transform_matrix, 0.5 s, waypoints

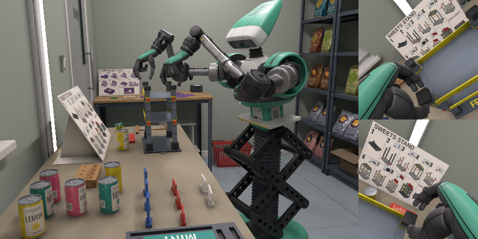R 564 -176 1128, 7 18 -98, 96 -28 2, 36, tips 15 22 124, 24 72 125, 7 72 125, -10 40 66, -22 39 59. L 514 57 1111, 1 1 -100, -96 27 0, 33, tips 15 -22 125, 24 -71 126, 6 -71 125, -10 -40 66, -21 -39 59. Base. Camera 1006 1285 1229, -38 -90 -20, -92 39 -2
right matrix: 0.275 0.959 0.073 0.564 0.943 -0.283 0.175 -0.176 0.189 0.020 -0.982 1.128; gripper: 0.036; thumb: 0.015 0.022 0.124; index: 0.024 0.072 0.125; middle: 0.007 0.072 0.125; ring: -0.010 0.040 0.066; little: -0.022 0.039 0.059
left matrix: -0.271 -0.963 0.006 0.514 -0.963 0.271 0.014 0.057 -0.015 -0.003 -1.000 1.111; gripper: 0.033; thumb: 0.015 -0.022 0.125; index: 0.024 -0.071 0.126; middle: 0.006 -0.071 0.125; ring: -0.010 -0.040 0.066; little: -0.021 -0.039 0.059
base: 0.000 0.000 0.000

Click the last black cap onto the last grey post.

right matrix: 0.275 0.959 0.073 0.564 0.943 -0.283 0.175 -0.176 0.188 0.021 -0.982 1.128; thumb: 0.015 0.021 0.124; index: 0.024 0.073 0.125; middle: 0.007 0.073 0.125; little: -0.021 0.040 0.059
left matrix: -0.270 -0.963 0.007 0.514 -0.963 0.271 0.013 0.057 -0.015 -0.003 -1.000 1.105; gripper: 0.009; thumb: 0.015 -0.028 0.125; index: 0.024 -0.061 0.126; middle: 0.006 -0.064 0.125
